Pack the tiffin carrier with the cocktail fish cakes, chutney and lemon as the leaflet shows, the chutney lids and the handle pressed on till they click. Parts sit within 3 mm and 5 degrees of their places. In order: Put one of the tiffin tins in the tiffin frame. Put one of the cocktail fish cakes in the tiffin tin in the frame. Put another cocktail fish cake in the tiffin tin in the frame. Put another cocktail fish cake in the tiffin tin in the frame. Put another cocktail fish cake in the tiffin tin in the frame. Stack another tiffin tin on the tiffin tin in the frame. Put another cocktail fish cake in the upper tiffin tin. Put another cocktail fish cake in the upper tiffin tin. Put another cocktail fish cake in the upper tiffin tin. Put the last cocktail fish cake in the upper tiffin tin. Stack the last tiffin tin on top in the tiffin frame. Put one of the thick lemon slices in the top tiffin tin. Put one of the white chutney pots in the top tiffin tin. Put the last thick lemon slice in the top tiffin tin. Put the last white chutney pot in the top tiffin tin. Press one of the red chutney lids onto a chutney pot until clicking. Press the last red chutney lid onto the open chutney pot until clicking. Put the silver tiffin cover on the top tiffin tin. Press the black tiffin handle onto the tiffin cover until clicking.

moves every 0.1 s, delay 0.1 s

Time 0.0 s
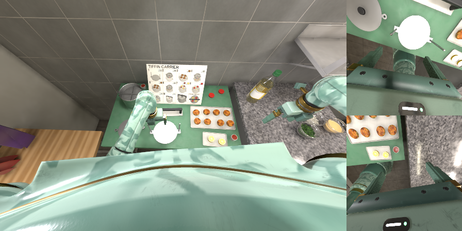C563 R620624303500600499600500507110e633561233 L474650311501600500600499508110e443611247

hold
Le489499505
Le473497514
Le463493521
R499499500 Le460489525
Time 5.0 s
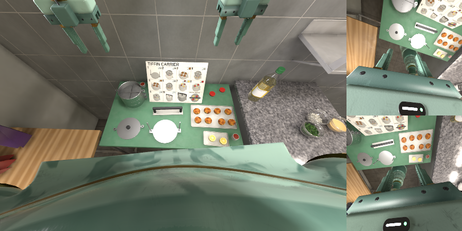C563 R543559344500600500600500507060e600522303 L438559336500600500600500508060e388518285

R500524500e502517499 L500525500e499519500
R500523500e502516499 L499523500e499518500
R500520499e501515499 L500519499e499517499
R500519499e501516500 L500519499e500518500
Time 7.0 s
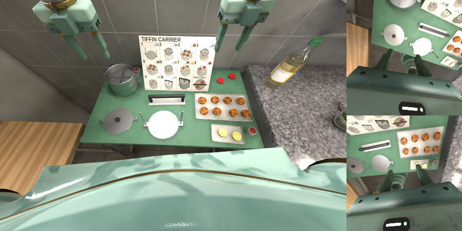C563 R543561339500600500600500507060e603516299 L439562331500600500600500508060e386514281

R500518499e501517502 L500518499e499518502
R500520499e501518502 L500520500499500499500e499519502
R500521500e502520503 L500521500e499519502
R500521500e502520503 L500521500e499520503
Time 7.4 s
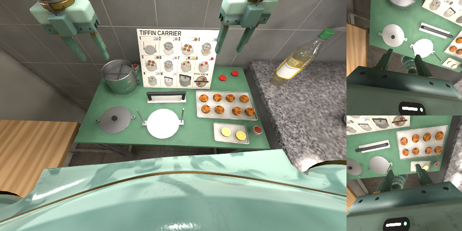C563 R543561336500600500600500507060e604515298 L439561328500600500600500507060e386513279

R500520499e502519503 L500521499e498520503
R500517499e501516502 L500517499e498517502
R500518499e501516502 L500518499e498517503
R500518500e501516503 L500518500e499517503
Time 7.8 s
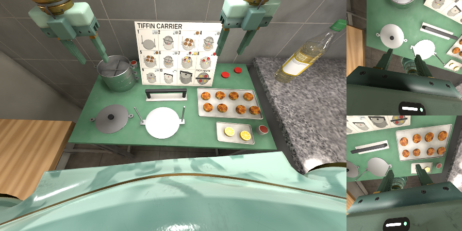C563 R544561334500600500600500507060e605514296 L439561326500600499600500508060e385513278

R500519500e501517503 L500518500e498517503
R501517500e502516503 L500517499e498517502
R500516499e502516502 L501516499e498516503
R500516499e501516503 L501516499e498516503
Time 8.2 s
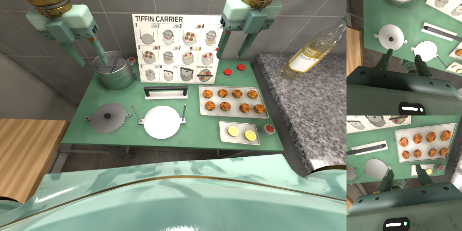C563 R544561331500600500600500507060e606513294 L439561323500600499600500507060e384512276

R500516500e501514503 L500516500e498515502
R500517499e502515502 L500517500e498515502
R500518499e502517503 L500517499e498517503
R500516499e502516503 L500516499e497517502
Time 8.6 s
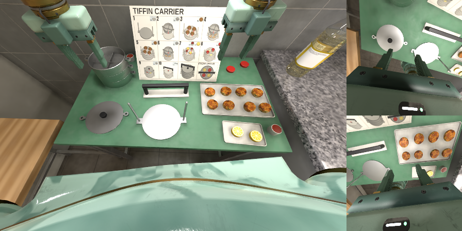C563 R544561328500600500600500507060e607512292 L440561320501600499600500508060e384511274

R500513499e501514502 L500514499e498515502
R500510499e501511502 L500510499e498511501
R500507499e501506501 L500506499e499507501
Re500501500 L500503499501500501500
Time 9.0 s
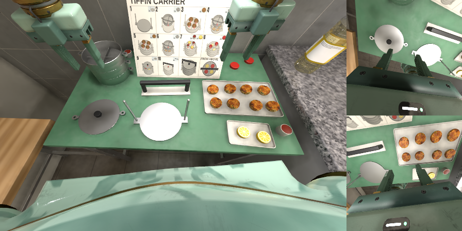C563 R544558324500600500600500507060e608510290 L440558316500600499600500508060e383509271

L500501498
hold
hold
hold
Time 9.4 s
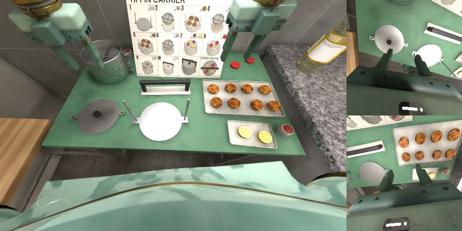C563 R544558324500600500600500507060e608509289 L440558315500600500600500508060e383509271

B501504493
B502512480
B503520465
R499500499 B505527452
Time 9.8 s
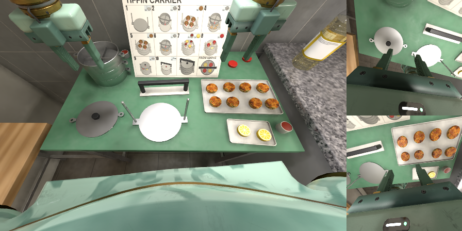C563 R544558324500600500600500507060e608509291 L440558315499600500600500508060e383509269

B507534442
R500500500 B508538435
B509540431
B509540431
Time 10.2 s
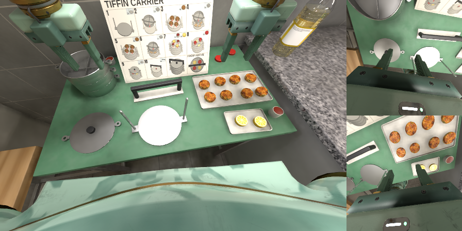C563 R545558324500600500600500507060e608509292 L440559315500600500600500508060e383509268

B508538434
B507534442
B506528452
B504520465
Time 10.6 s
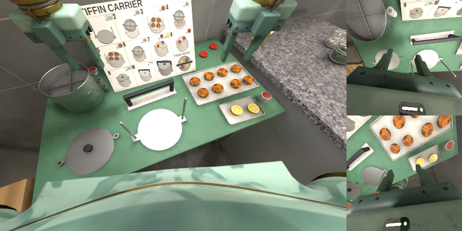C563 R545558324500600500600500507060e608509291 L440559315500600500600500508060e383509269

B502512479
hold
hold
hold
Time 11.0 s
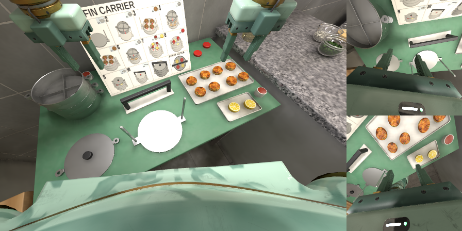C563 R545558324500600500600500507060e608509289 L440559315500600500600500508060e383509271

L500500500
hold
hold
R497506502500495500507 L488493499500497500468
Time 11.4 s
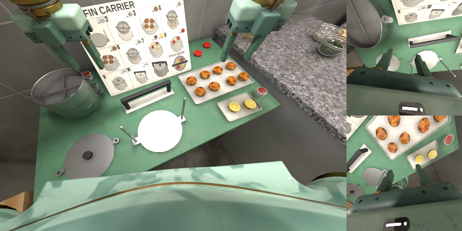C563 R545558324500600500600500507060e608509289 L440559316500600500600500508060e383509271

R494513504500489500500 L474487500500493500500
R492519505500485500500 L461494500500490500500
R492524505500482500500 L453504499500489500500
R492526506500481500500 L450512500500488500500
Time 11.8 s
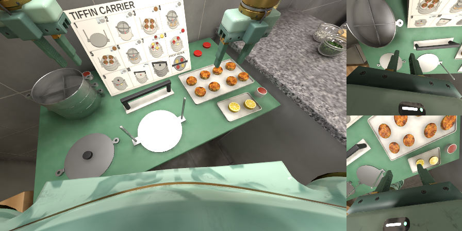C563 R542565326500600500597500525067e607513292 L427556316500600500598500519028e378509265

R492526505501482500500 L451517500500488500500
R492526505501482500500 L453521500500489501500
R493526505500482500500 L457524499500489501500
R493527505500482500500 L469525499500491501500
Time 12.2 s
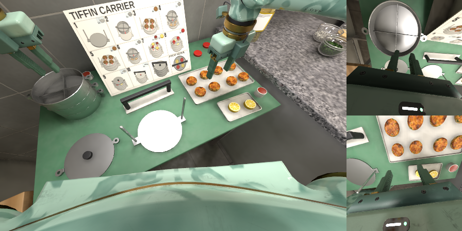C563 R538577328500600500586500552067e604522297 L405564316500600500593500536028e370517255

R493527505501482501500 L483521500500493501500
R494526505501482501500 L493512500
R494526505500482500500 L498504499500499500500
R494527504500482500500
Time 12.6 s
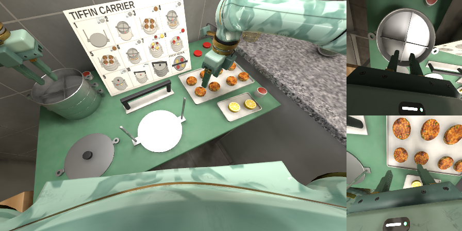C563 R535589331500600500568500574067e602532300 L398572316500600500590500544028e367523251

R494526503501483500500 L500499500
R496521503501486500500
R498515502500490500500
R499508500500495500500
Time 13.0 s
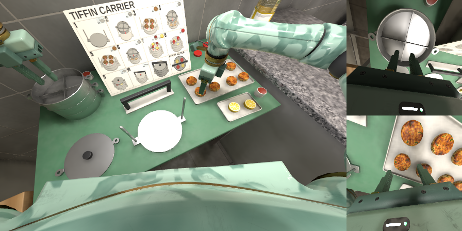C563 R533600332500600500548500588067e599540301 L398572316500600500590500544028e367523251

hold
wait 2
R500499500
hold
hold
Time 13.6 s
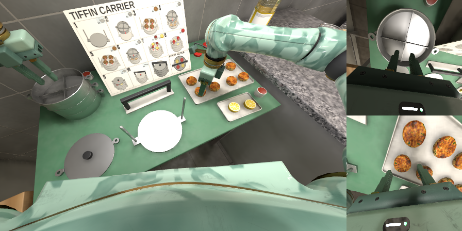C563 R533601332500600500546500589067e598542301 L398572316500600500590500544028e367523251

R500499500
hold
R500499499
hold
L500501499
L500511500
L500521500
L501526500
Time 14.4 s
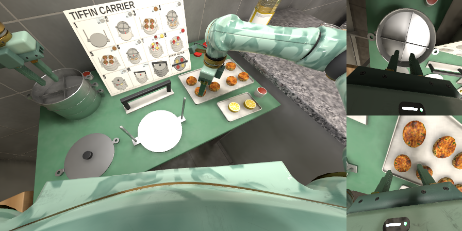C563 R533601332500600500546500589067e598542301 L398574316500600500590500544028e367523251

L501527500
L500523499
L500517499
L500509499
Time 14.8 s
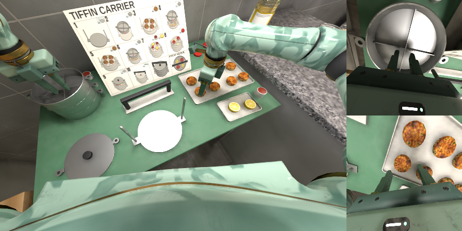C563 R533601332500600500546500589067e598542301 L399585316500600500590500544028e366527251

hold
hold
L500499500501500500472
hold
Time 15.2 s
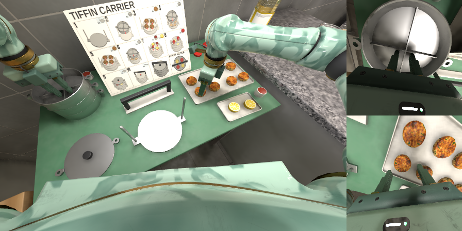C563 R533601332500600500546500589067e598542301 L399588316500600500590500544028e366528251

L500500499
hold
hold
hold
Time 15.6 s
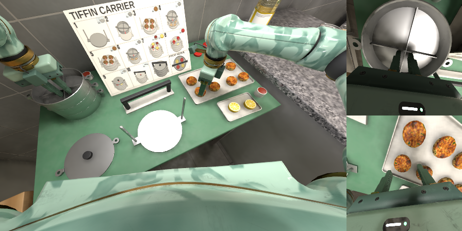C563 R533601332500600500546500589067e598542301 L399588316500600501590500544005e366529251

hold
hold
L505487499
L513475498
L527471496
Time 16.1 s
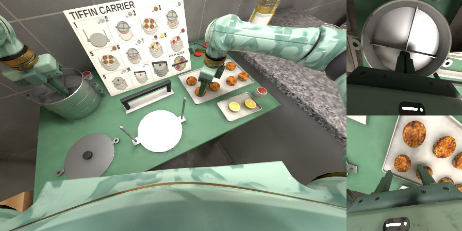C563 R533601332500600500546500589067e599542301 L399586316500600500590500544003e366528251

L539474494
L545478493
L547481492500499499500
L547483492
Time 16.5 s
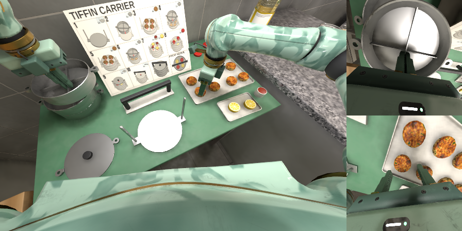C563 R533601332500600500546500589067e598542301 L412576314500600501590500544003e370522256

L548484492
L548486492
L548487492
L549488492
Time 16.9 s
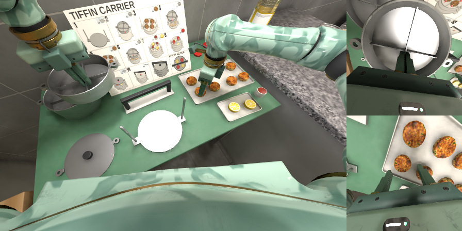C563 R533601332500600500546500589067e598542301 L435569310500600500589500545003e377514266

L549489492
L549490492500499499500
L549492492
L549495492
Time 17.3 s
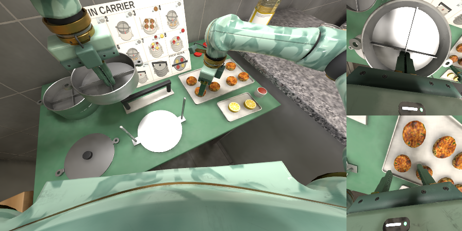C563 R533601332500600500546500589067e598542301 L457565307500600500589500546003e390505277

L547498492
L537503494
L524507496
L511505498
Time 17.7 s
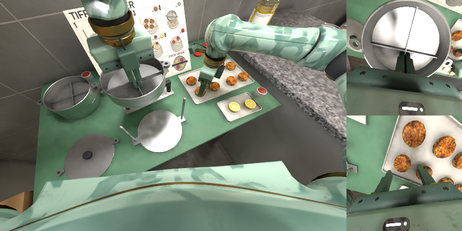C563 R533601332500600500546500589067e598542301 L476565304500600500589500546003e406500285

L503501499
hold
hold
L503500492
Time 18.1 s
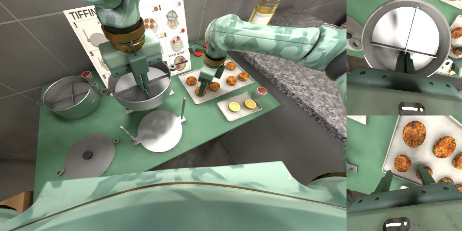C563 R533601332500600500546500589067e598542301 L479566303501600500589499546003e409501287

L507503484
L509510480500499501500
L509517480
L507518485
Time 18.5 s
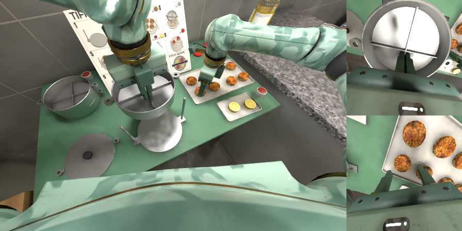C563 R533601332500600500546500589067e598542301 L482570297500600500588500547003e411500288

L504514490
L502507495
hold
hold
